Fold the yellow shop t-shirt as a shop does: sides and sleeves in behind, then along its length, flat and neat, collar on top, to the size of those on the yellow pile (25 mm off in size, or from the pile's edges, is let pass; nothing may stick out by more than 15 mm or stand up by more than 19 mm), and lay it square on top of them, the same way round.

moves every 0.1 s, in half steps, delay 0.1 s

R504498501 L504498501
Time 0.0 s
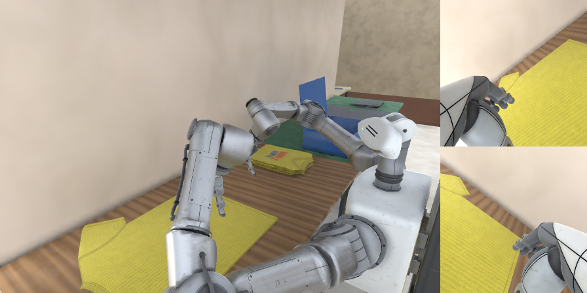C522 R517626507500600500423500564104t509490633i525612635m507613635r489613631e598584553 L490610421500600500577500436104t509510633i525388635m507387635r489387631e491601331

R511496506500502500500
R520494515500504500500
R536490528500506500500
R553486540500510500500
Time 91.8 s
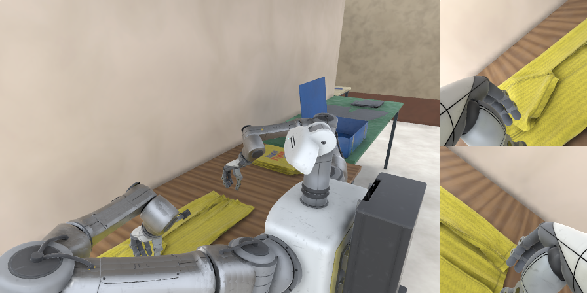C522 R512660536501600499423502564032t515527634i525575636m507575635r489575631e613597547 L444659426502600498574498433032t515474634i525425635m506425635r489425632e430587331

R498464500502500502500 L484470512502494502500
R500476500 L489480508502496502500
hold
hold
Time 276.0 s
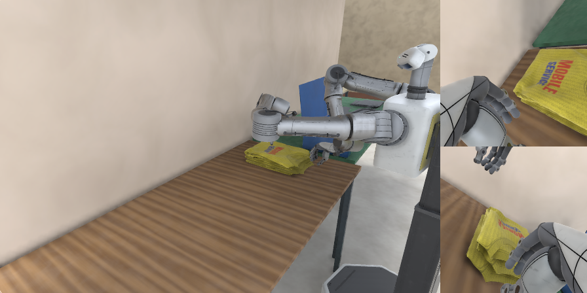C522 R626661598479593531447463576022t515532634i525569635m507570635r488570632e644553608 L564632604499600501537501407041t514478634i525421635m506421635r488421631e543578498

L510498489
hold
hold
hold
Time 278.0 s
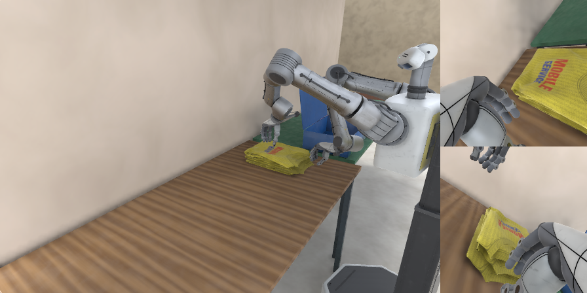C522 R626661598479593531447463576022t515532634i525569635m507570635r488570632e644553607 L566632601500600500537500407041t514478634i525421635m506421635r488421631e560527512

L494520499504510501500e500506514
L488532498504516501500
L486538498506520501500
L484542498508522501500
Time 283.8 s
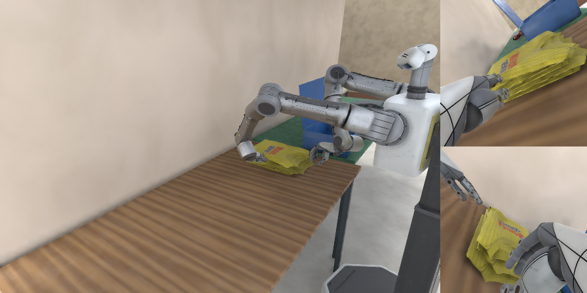C522 R626661598479593531447463576022t515532634i525569635m507570635r488570632e644553607 L548675601509597523466525409040t530395601i529345605m504334610r481344605e549561524

L483522518504514499500
L483526520506514499500
L485524520507514497500
L487522516507516497500
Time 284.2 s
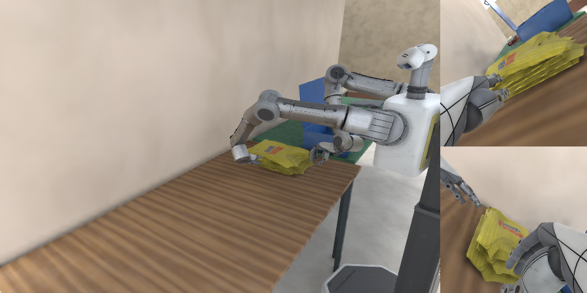C522 R625661598479593531447463576022t515532634i525569635m507570635r488570632e644553607 L544680605513596525458528413040t530395601i529345605m504334610r481344605e550569529

L494520515506516499500
L498518516506516499500
L502516514504514499500
L512512516502510498500
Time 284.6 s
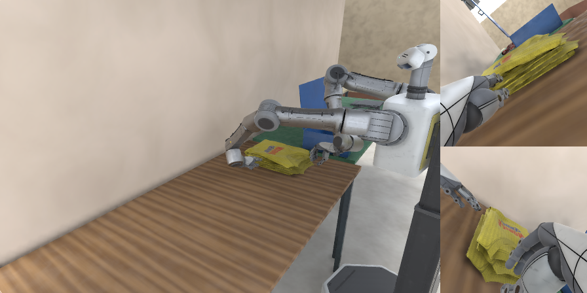C522 R625661598479593531447463576022t515532634i525569635m507570635r488570632e643553607 L542684609518595527449533421040t530395601i529345605m504334610r481344605e551580534

L519508519502506498500
L519504521502502500500
L520502517
L513500510
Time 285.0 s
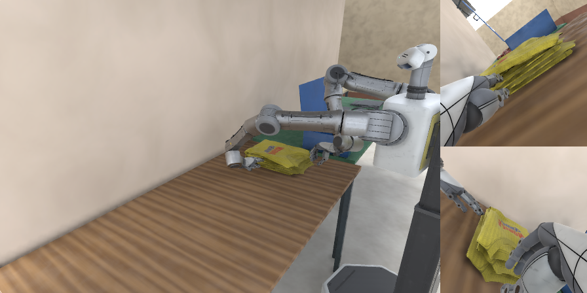C522 R626661598479593531447463576022t515532634i525569635m507570635r488570632e644553607 L544687613521594528445534424040t530395601i529345605m504334610r481344605e553585538

hold
hold
hold
L505498505
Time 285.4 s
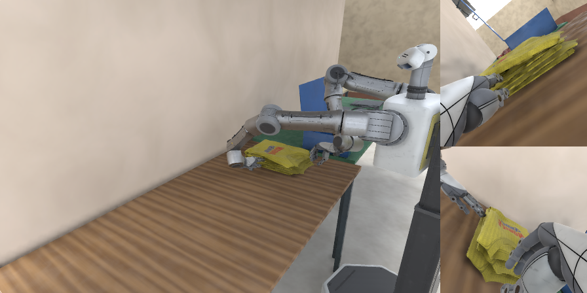C522 R625661598479593531447463576022t515532634i525569635m507570635r488570632e643553607 L546687614520594528445534424040t530395601i529345605m504334610r481344605e553585539

L511500510
L514500512
L514498512
L512492512
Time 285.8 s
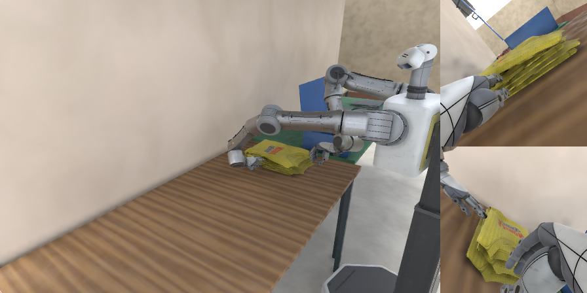C522 R626661598479593531447463576022t515532634i525569635m507570635r488570632e644553607 L547688616520594528445534424040t530395601i529345605m504334610r481344605e554585540

L511488510
L511488510
L512490512
L514492512
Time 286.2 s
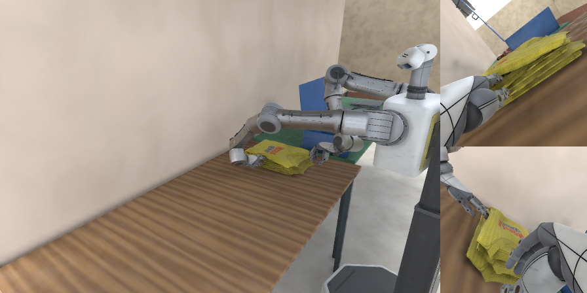C522 R626661598479593531447463576022t515532634i525569635m507570635r488570632e643553607 L549686619520594528445534424040t530395601i529345605m504334610r481344605e555584541

L514494514
L514496514
L514498512
L514498512
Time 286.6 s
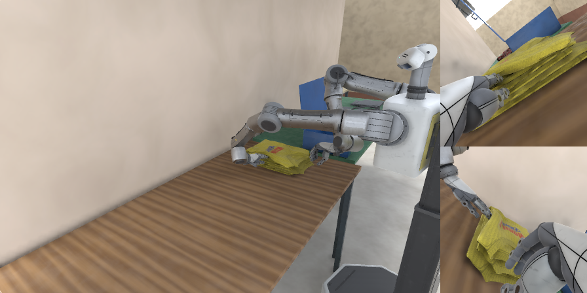C522 R626661598479593531447463576022t515532634i525569635m507570635r488570632e643553607 L551686621520594528445534424040t530395601i529345605m504334610r481344605e556583543

L513498510
L507498505
hold
hold
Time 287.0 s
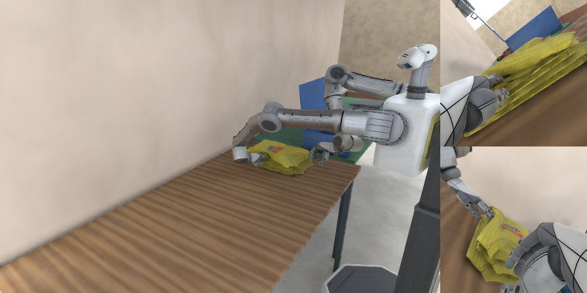C522 R626661598479593531447463576022t515532634i525569635m507570635r488570632e643553607 L553686624520594528445534424040t530395601i529345605m504334610r481344605e556584545

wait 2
L504498501
L506502501
L506506503
L506508503
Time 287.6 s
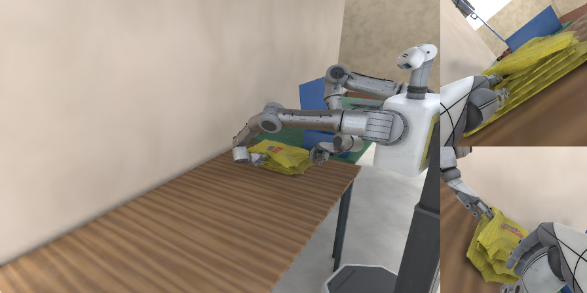C522 R626661598479593531447463576022t515532634i525569635m507570635r488570632e643553607 L553686624520594528445534424040t530395601i529345605m504334610r481344605e557584545

L506508503
L504506501
L502504498m501500500
L501502496i500501501m501501501
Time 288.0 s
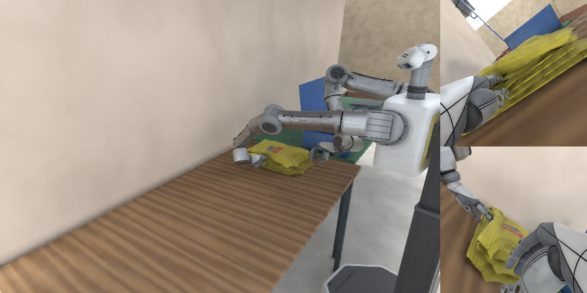C522 R626661598479593531447463576022t515532634i525569635m507570635r488570632e643553607 L554688624521594528445535424040t530395601i529344604m504334609r481344605e557586545

L499502494
L495500491
L492500487m500502502
L492498485
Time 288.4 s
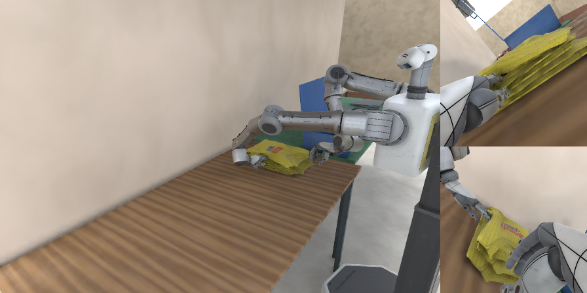C522 R626661598479593531447463576022t515532634i525569635m507570635r488570632e643553607 L553689623521594528445535424040t530395601i529345604m505333609r481344605e557587545

L492498487m499503503
L492498487
L494498487
L497498491
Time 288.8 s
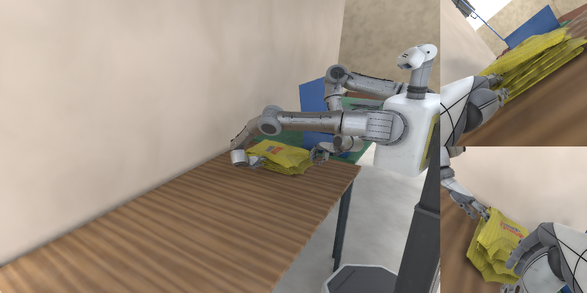C522 R626661598479593531447463576022t515532634i525569635m507570635r488570632e643553607 L550689620520594528445535424040t530395601i529345605m505334610r481344605e556587543

hold
Lm500502502
hold
Lm500502503
Lm500501501
Lm501501502
Lm501500501
hold
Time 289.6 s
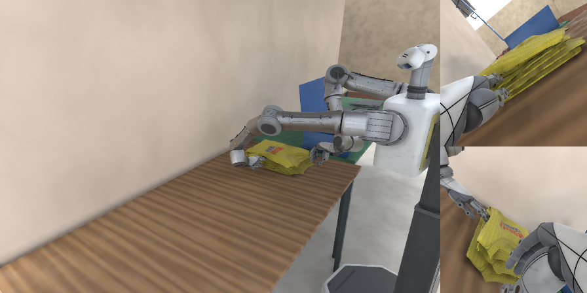C522 R626661598479593531447463576022t515532634i525569635m507570635r488570632e643553607 L550689620520594528445535424039t530395601i529345605m504336611r481344605e555586542

L502498498m501500500
L499494496m500500499
L495490491
L492488487
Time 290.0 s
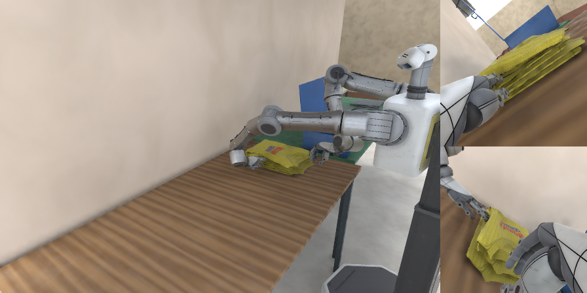C522 R626661598479593531447463576022t515532634i525569635m507570635r488570632e643553607 L549689619520594528445535424039t530395601i529345605m505336612r481344605e555586542

L489488482
L485488480
L485490482
L488490486500498500500
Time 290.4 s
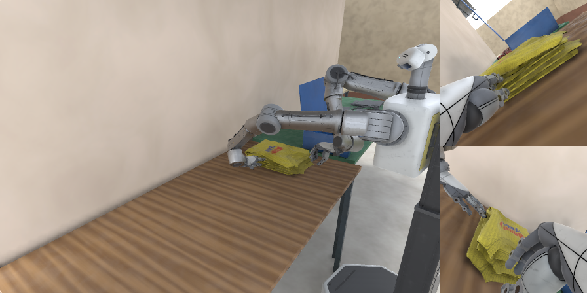C522 R625661598479593531447463576022t515532634i525569635m507570635r488570632e643553607 L546687616520594528445534424038t530395601i529345605m505338615r481344605e554584539

L489490492500494500500
L485486494500488500500
L483482493500484500500
L479480491500484500500
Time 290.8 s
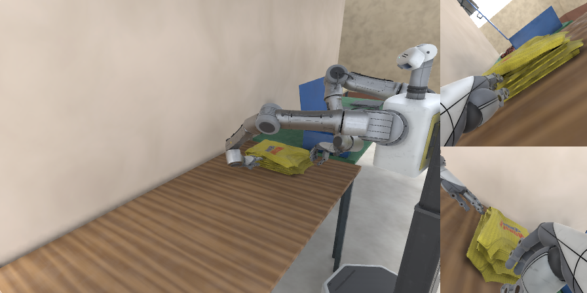C522 R626661598479593531447463576022t515532634i525569635m507570635r488570632e644553607 L543685614519594529449535422038t530395601i529345605m505338615r481344605e552583537

L477480491500484500500
L477482491500482502500
L481484493500484502500
L487486494500488500500
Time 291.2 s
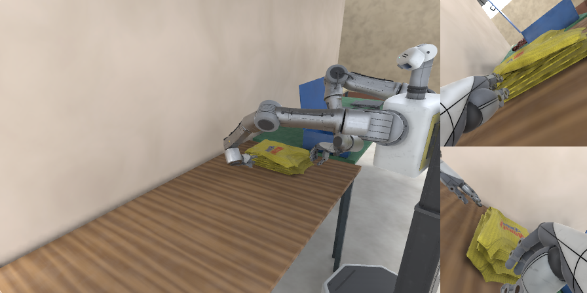C522 R625661598479593531447463576022t515532634i525569635m507570635r488570632e643553607 L537681612515594531459534415038t530395601i529345605m505338615r481344605e550578532

L491488495500492500500
hold
hold
Rt500499500i500501500m500501500r500501500
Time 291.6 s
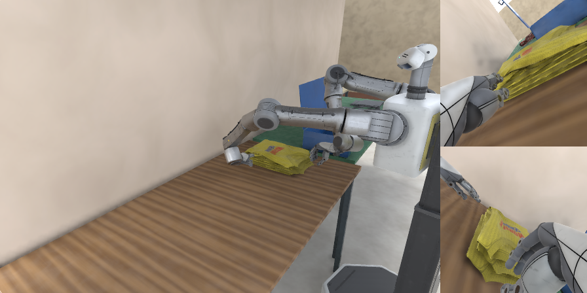C522 R626661598479593531447463576022t515532634i525569635m507570635r488570632e644553607 L534679611513594532465534413038t530395601i529345605m505338615r481344605e549576530

R496500501500504502500t499497500i500504500m500504500r500503500 L504494501500498500500
R490500502497508504500 L508490501500496500500
R479498503495514505500 L510484503500494500500
R471498506493520505500 L512478504502492500500
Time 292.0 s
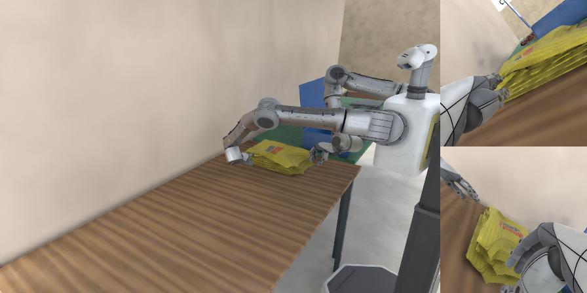C522 R624661598479593531450463578027t515529634i525573635m507573635r488573632e644554608 L535679611513594532466534412038t530395601i529345605m505338615r481344605e549575529

R466498509493524505500 L514476504502490500500
R464498511493524507500 L514474504502490500500
R464498511493524507500 L514474504500490500500
R464498511491524507500 L514474504500490500500
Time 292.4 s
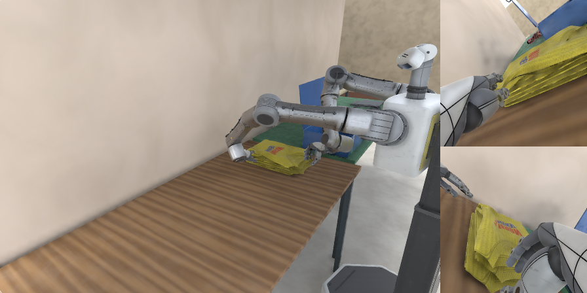C522 R617661600480594530465465587029t515529634i525573635m507574635r488573632e645555611 L537674612510594534472535411038t530395601i529345605m505338615r481344605e548571526

R464498513491524507500 L514474504502490500500
R466498513493524507500 L514476504502490500500
R466496513493524507500 L514476504500488500500
R465498515493524507500 L514474504500490500500
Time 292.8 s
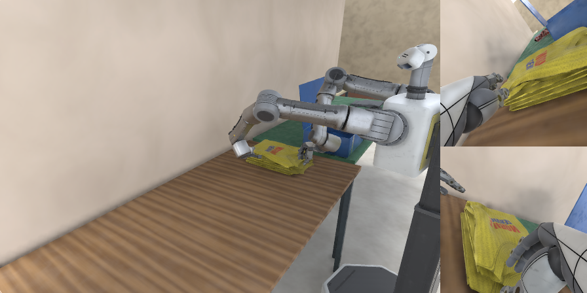C522 R608661603481594527483470594029t515529634i525573635m507574635r488573632e646558614 L539669614507593535479536409038t530395601i529345605m505338615r481344605e548566523

R465498517495524505500 L516474504502490498500
R465498517495524503500 L513476506502490498500
R463500517498524500500 L512476504502490500500
R463504519500526498500 L514474504502490500500
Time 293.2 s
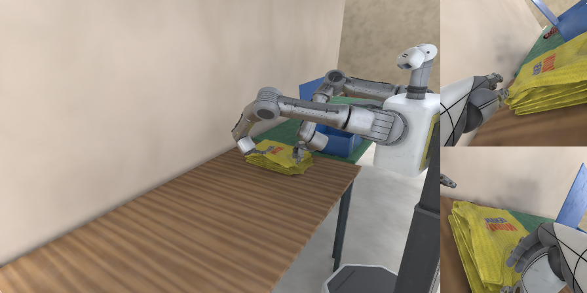C522 R600661606483595527502473596029t515529634i525573635m507574635r488573632e645561615 L541665615505593536487536408038t530395601i529345605m505338615r481344605e547563519

R463506519502526498500 L514476504500490500500
R463508519502526498500 L515476506500490500500
R465508521502524498500 L514476504502490500500
R467508519502522498500e488552484 L514478502502490500500
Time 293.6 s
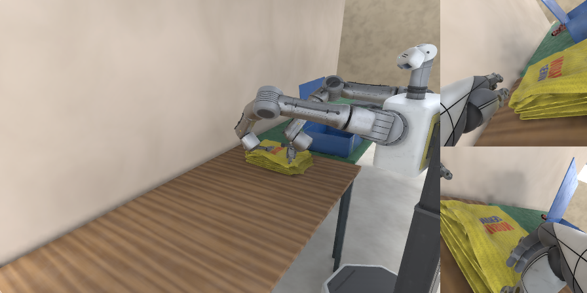C522 R592663610491595530521472594029t515529634i525573635m507574635r488573632e642568612 L543660616502593537494537407038t530395601i529345605m505338615r481344605e547561515

R474506514500516498500e491550491 L510482501
R484504510500512498500e495536493 L510488501500496500500e501498506
R495502507e495524491 Le499504504
R500500500
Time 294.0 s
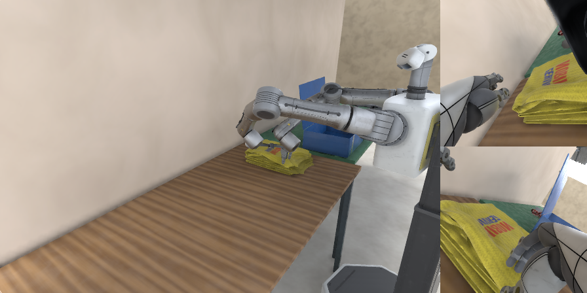C522 R586664614496595531531472591029t515528634i525573635m507574635r488573632e641576610 L544656616501593538498538407038t530395601i529345605m505338615r481344605e546561512

hold
hold
L502498500m500495494
Lt498510510i500505506m500500499r500500501
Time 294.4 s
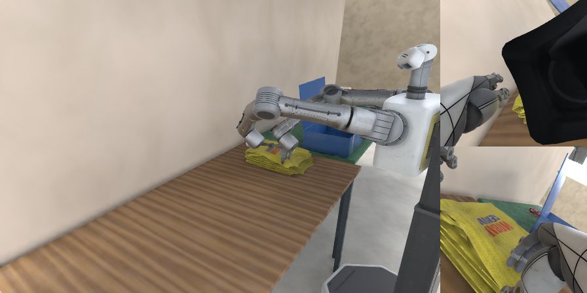C522 R585665614498595531533471590029t515528634i525573635m507574635r488573632e641578609 L545656616501593538499538407038t530395601i529345605m505338615r481344605e546561511

Lt491538528i499513513m500507506r501506507
Lt484575535i497529523m501531518r504520517
Lt482597522i496536524m501538517r506530520
Li497528516m501537510r506534518
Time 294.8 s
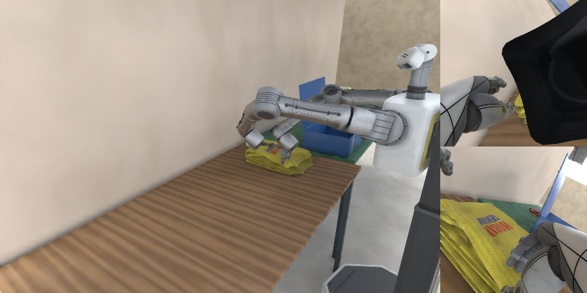C522 R585665614498595531533471590029t515528634i525573635m507574635r488573632e641578609 L545656617500593538499538407052t525417620i528354615m505344621r482347610e546561511

hold
Lt497519496i500505502m500509501r502513504
Lm500503500
Lt500502499i500502501m500503500r500503500
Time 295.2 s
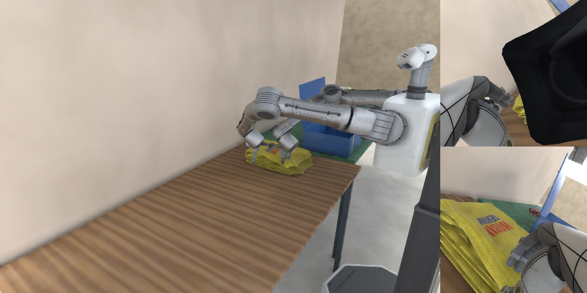C522 R585665614498595531533471590029t515528634i525573635m507574635r488573632e641578609 L545656616500593538499538407102t510504635i525387635m506386635r489385631e546561511

L494498499t501495500i500505501m500506500r500505500
R502498498 L484498498t501491500i500508500m500508500r500508500
R502502498 L470498498t502490500i500510500m500510500r500510500
R502508500e500520500 L460498496t502490500i500510500m500511500r500511500
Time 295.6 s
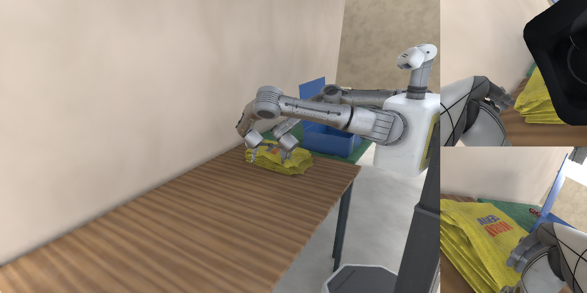C522 R585664614498595531533471590029t515528634i525573635m507574635r488573632e641578609 L543656616500593538500538407094t510503634i525393636m506392635r489392631e546560512

R502514500e502528502 L452498495t502490500i500510500m500511500r500511500
R502518500e502534502 L450496495t502490500i500510500m500511500r500511500
R502520498e502532500 L452498495t502489500i500510500m500511500r500510500
R505522497e502534500 L454498495t502489500i500510500m500511500r500510500
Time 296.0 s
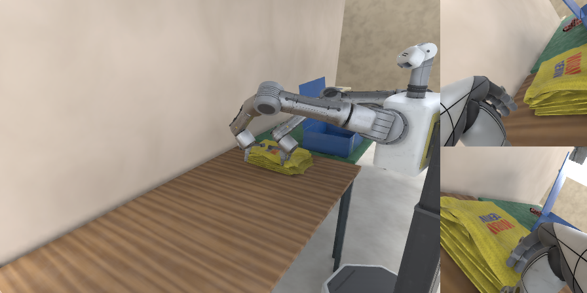C522 R585667614498595532533471590029t515528634i525573635m507574635r488573632e641582610 L533656616501593538499538407068t512490634i525407636m506406635r489406631e548557517

R502514498e502530500 L464496497t502490501i500511500m500511500r500511500
R504510499e502522500 L478498497t501491501i500511500m500511500r500511500
R504504501e500510498 L490496499t500499500i500502500m500501500r500506500
Re500508498 Lt501486497i500509498m500505499r500505500
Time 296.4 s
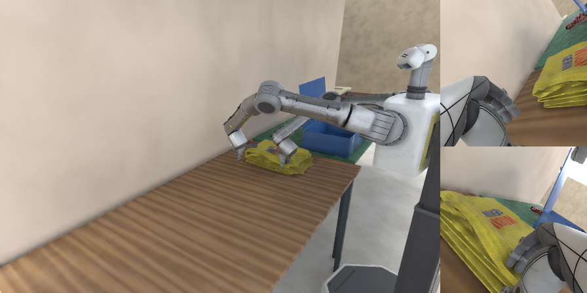C522 R585671614498595532533471590029t515528634i525573635m507574635r488573632e642587610 L524656615500593537500537407041t514478635i525420636m506420636r489420631e549557519

Lt500499500i500503500m500503500r500501500
Lt500497500i500503500m500502500r500502500
Rt500502500i500499500m500499500r500498500 Lt499504501i500498501m501500500
R504498503t501505500i500496500m500496500r500494500 Lt500501500i501500500m500501500
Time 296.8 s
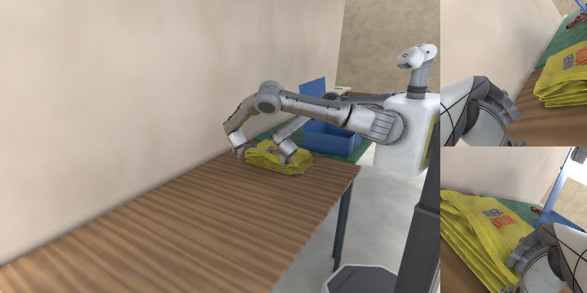C522 R585672614498595532533471590029t515528634i525573635m507574635r488573632e642587610 L524656615500593537500537407032t515473634i525425635m506424635r489424631e549557520

R505496505e501510504 Li500501500
R505496507t501504500i500496500m500496500r500494499e503510507 Li500501500m500501500
R505496507t500503500i500496500m500496500r500494499e505506507
R505496507t500503500i500496500m500496500r500494500
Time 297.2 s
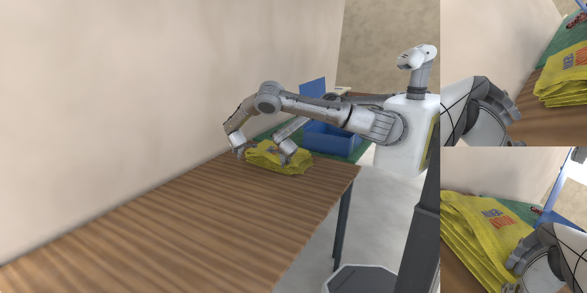C522 R585671615498595532533471590020t516533634i525569635m507570635r488568632e642588612 L524656615500593537500537407032t515474634i525426635m506425635r489425631e549558519

R507498507t500503500i500495500m500496500
R507498507t500503500i500495500m500496500r500495500
R505496507t500503500i500495500m500496500r500494500
R505496507t501503500i500495500m500496500r500495500
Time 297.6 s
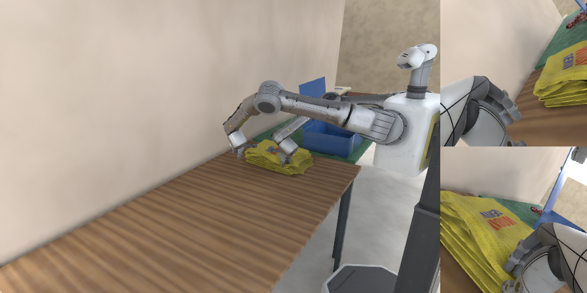C522 R586671616498595532533471590011t516537634i525564635m507565635r488561631e643588613 L524656615500593537500537407032t515474634i525426636m507425635r489425631e549557520

R505496507t501504500i500495500m500496500r500495500
Ri500495500m500496500r500494500
R504498503t501504501i500495500m500496501
Rt501504500i500495499m500496500
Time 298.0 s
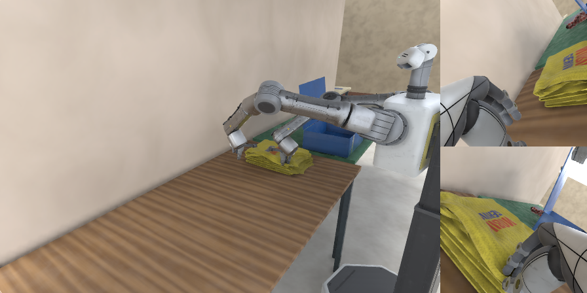C522 R586671618498595532533471590002t517540634i525558636m507559635r488554632e644587614 L524656615500593537500537407032t515474634i525426636m507425635r489425631e549557520

Rt501505500i500494499m500495500
Rt501507500m500495500
Rm500494500
Rt501510498i499498499m500497499
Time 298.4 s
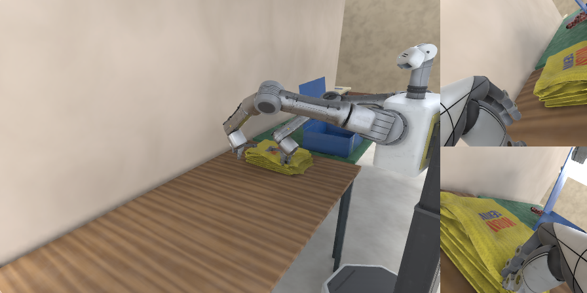C522 R587670618498595532533471590000t517542635i526553635m507556636r488552632e644587614 L524656615500593537500537407032t515474634i525426636m507425635r489425631e549557520

Rt503523491i496490496m499491496
Rt505536483i494483492m498488493
Rt505539480i494479490m498485492
Rt505536481m500490494
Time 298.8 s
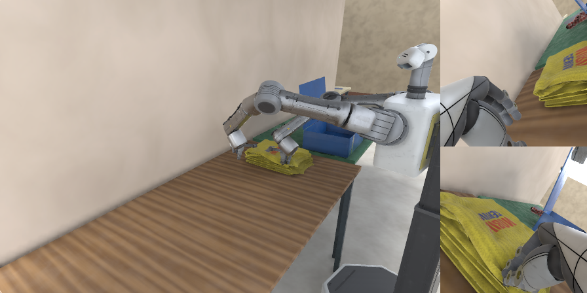C522 R587670618498595532533471590000t518548635i526554636m506551635r488551632e644587614 L524656615500593537500537407032t515474634i525426636m507425635r489425631e549557520

Rt504534482
Rt504534482m499496498
Rt504533482
Rt504533482
R504496501t504533482
R504492501t504533482
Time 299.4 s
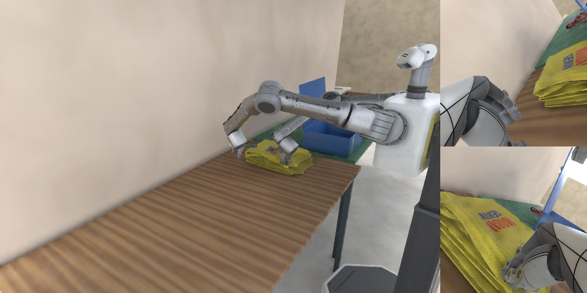C522 R587671618498595532533471590000t519550634i526555636m507545632r488551632e644587614 L524656615500593537500537407032t515474634i525426636m507425635r489425631e549557520

R504486503t504533482
R504482503t504533482
R504480503t504533482
R504480503t504533482
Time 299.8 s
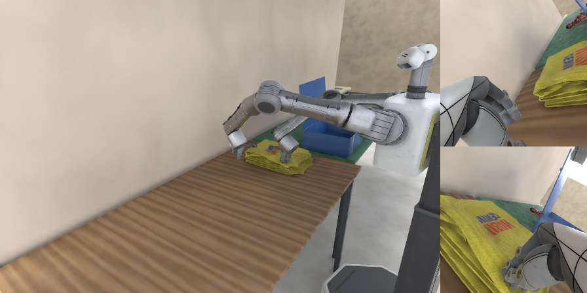C522 R587668618498595532533471590000t518550634i526555636m507545632r488551632e644585615 L524656615500593537500537407032t515474634i525426636m507425635r489425631e549557520

R504484501t504533482
R504490501t504533482
R504494501t499496500i498498499m500509503r500504500
Ri498499499
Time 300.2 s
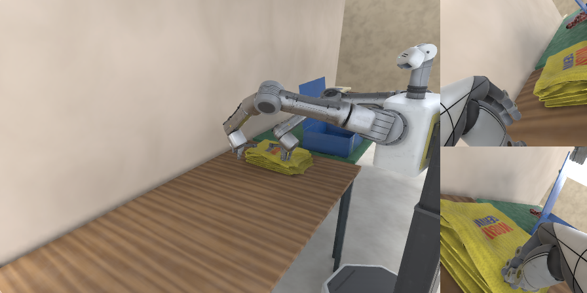C522 R587665619498595532533471590000t518550634i526555636m507545632r488551632e644583616 L524656615500593537500537407032t515474634i525426636m507425635r489425631e549557520

Rm500509503
Rt500506498i498493497m500506502
Rt502517493i497487495m500502501
Rt502512495i498489496m500503502
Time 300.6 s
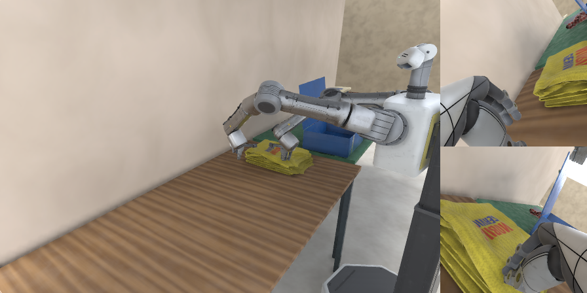C522 R587665619498595532533471590000t518549633i525558636m506548632r488555632e644583616 L524656615500593537500537407032t515474634i525426636m507425635r489425631e549557520

Rt501502499i499494498m500505503
Rt499496500i499497499m500506503
Rm500506503
Rt500499500i499497499
hold
R503498496502500500500t499496501i500501500m500510504r500504500
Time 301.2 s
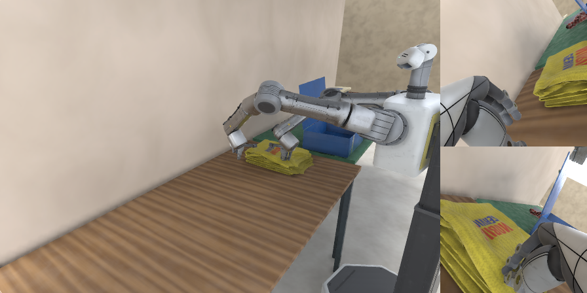C522 R587665619498595532533471590000t518548633i526558636m506549632r488555632e644583616 L524656615500593537500537407032t515474634i525426636m507425635r489425631e549557520

R503500492504502499500t498486501i501511501m500517503r500508500
R504502486507502497500t496479501i500512500m500522504r500512500
R505502481509504495500t497482500i500518501m500514500r500515500e488528474
R505504481511504496500t498490500i499509499m500509500r500510500e488534472
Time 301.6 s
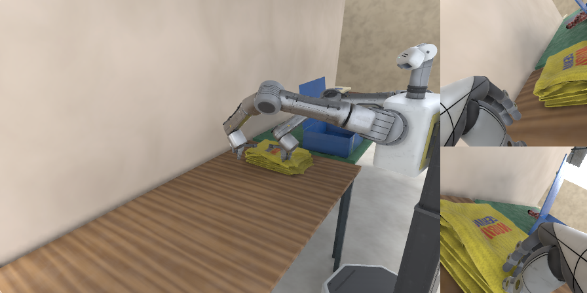C522 R587666617499594534533468589013t516537634i527566637m506565636r488563631e643584614 L524656615500593537500537407032t515474634i525426636m507425635r489425631e549557520

R505506479511504494500i499504499r500506500e489532468
R505504481511504494500i499499499e489526466
R505504479511504496500t500501500e489526466
R504502484509502497500m501500500e488520470
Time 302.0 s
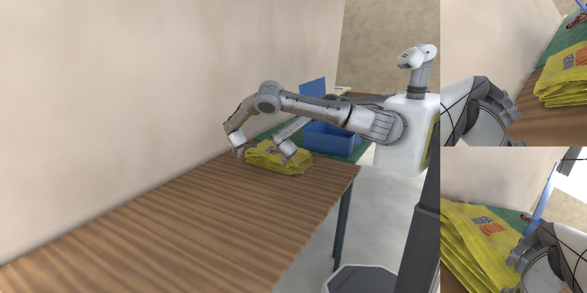C522 R588667613505591541534460585031t515526634i526574636m506574636r488573631e641590608 L524656615500593537500537407032t515474634i525426636m507425635r489425631e549557519

R506504489507502497500i499499499m501499499e492510474
R505508495e495508481
R504512501e499518492
R504518501e503524496
